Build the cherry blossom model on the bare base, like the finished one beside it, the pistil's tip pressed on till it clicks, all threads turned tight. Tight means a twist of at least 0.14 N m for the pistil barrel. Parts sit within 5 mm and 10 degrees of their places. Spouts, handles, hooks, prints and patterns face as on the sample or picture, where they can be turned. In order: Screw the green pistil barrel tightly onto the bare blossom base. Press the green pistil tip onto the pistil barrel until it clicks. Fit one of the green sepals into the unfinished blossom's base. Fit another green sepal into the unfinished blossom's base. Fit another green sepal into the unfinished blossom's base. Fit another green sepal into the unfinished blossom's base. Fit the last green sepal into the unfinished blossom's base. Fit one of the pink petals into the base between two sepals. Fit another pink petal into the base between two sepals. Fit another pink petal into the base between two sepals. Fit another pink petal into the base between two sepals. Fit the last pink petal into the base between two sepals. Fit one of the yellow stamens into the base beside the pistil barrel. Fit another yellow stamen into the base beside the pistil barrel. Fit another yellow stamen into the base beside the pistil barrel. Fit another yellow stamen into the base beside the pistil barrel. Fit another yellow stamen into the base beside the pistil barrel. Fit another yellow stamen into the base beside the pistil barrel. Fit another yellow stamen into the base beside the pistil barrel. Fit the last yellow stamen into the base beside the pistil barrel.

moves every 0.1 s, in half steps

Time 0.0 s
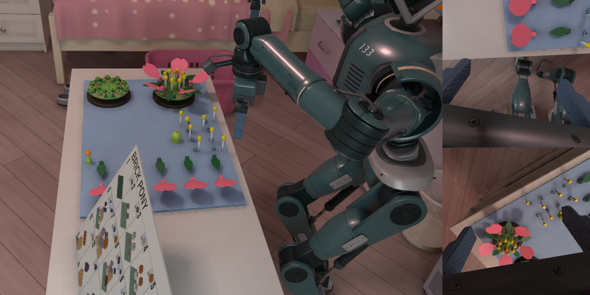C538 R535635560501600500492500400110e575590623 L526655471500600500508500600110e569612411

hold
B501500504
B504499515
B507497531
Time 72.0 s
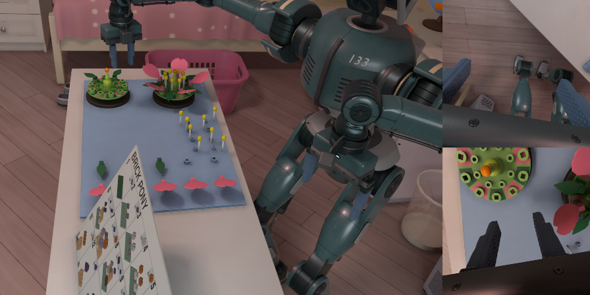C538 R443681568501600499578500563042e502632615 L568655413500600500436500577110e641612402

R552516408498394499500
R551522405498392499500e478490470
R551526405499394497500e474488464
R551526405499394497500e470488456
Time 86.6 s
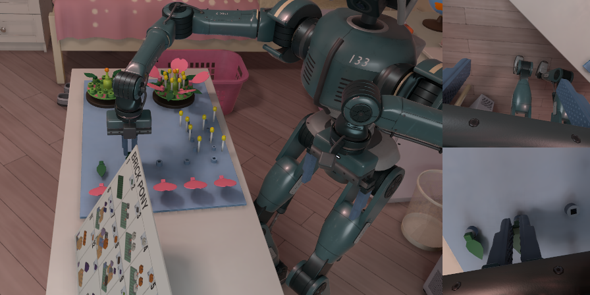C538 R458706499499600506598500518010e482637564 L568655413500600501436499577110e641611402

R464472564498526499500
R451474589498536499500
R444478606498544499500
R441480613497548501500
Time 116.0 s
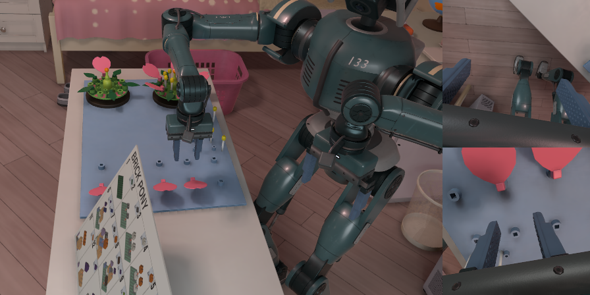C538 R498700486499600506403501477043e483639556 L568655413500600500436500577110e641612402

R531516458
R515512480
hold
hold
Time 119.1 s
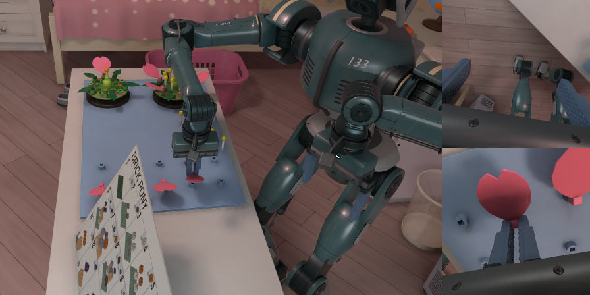C538 R501707483499600506402501481008e484643551 L568655413500600501436499577110e641612402

R465478541498520499500
R448478561498530499500
R432480578498540499500e495480591
R422482588500544500500
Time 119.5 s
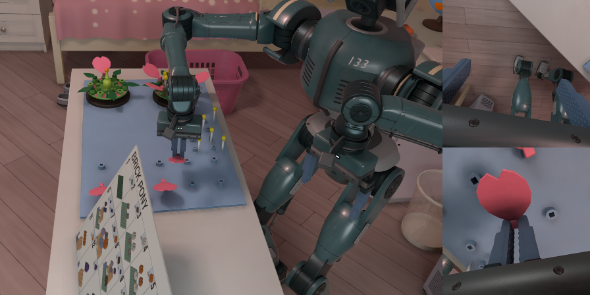C538 R489703496501600505400501505008e482640565 L568655414500600501436499577110e641612402

R418484593500546500500
R418484595498548499500
R416484594497548501500
R416486594499548502500
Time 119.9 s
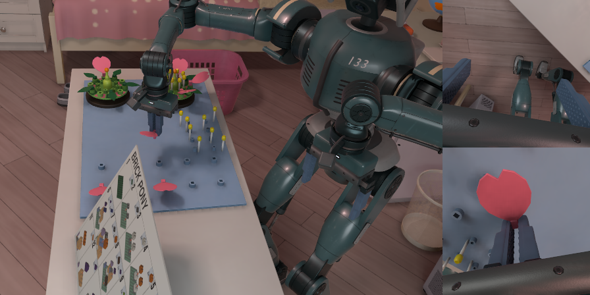C538 R472699516502600503407501538008e485638585 L568655414500600501436499577110e641612402

R418486593499546502500
R418486595500546500500
R418486593500546500500
R417486592499548502500
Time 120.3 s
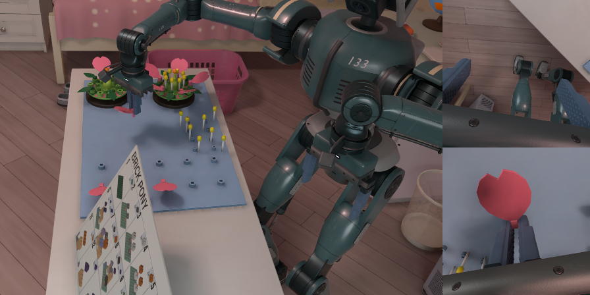C538 R454696536503600502426501567008e490637598 L568655414500600501436499577110e641612402

R416486594499548502500
R418488595499546502500e513492525
R418490595499546502500e508490515
R417490592501548503500
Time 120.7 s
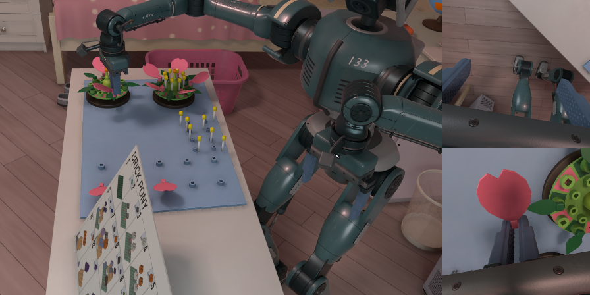C538 R437694556502600501453500588008e493636604 L568655414500600500436499577110e641612402

R417494592501548503500
R420500589501546503500
R426508583501540503500
R437514570501534503500
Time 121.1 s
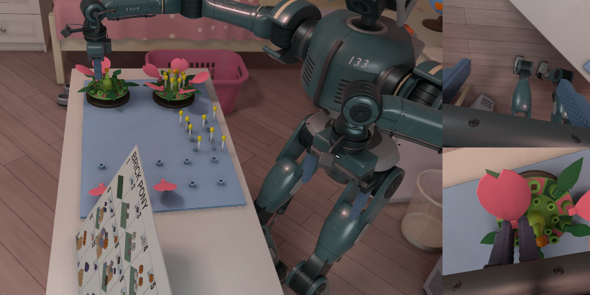C538 R421694575502600501483499599008e491636600 L568655414500600500436499577110e641612402

R455518546501524503500
R472520527501514503500
R489512509
R497504503499502502500
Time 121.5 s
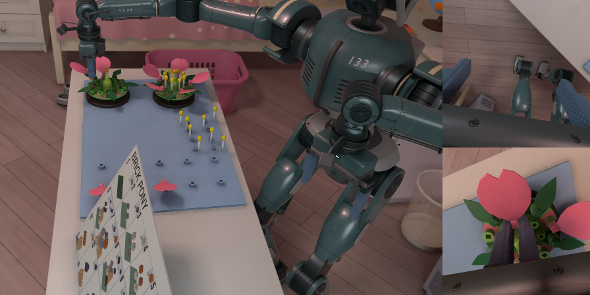C538 R416697580501600501493499600008e489637595 L568655414500600500436499577110e641612402

hold
hold
hold
hold
R499504497
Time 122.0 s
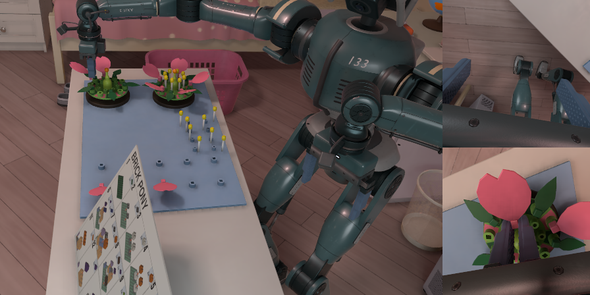C538 R416697580500600501493499600008e489637596 L568655414500600500436499577110e641612402

R499508497
R499510497503498499500
R498510499
R499510497500500500500
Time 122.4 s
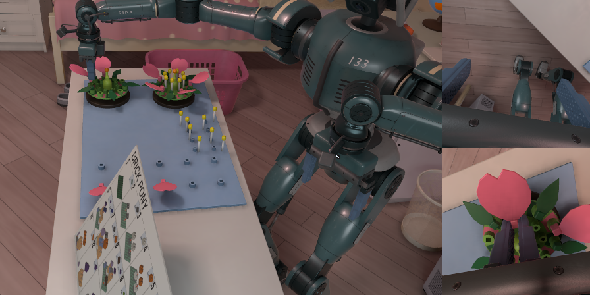C538 R416699580501600502492498600008e488638594 L568655414500600500436499577110e641612402

R500510500
R500510500
R500510500
R500510500
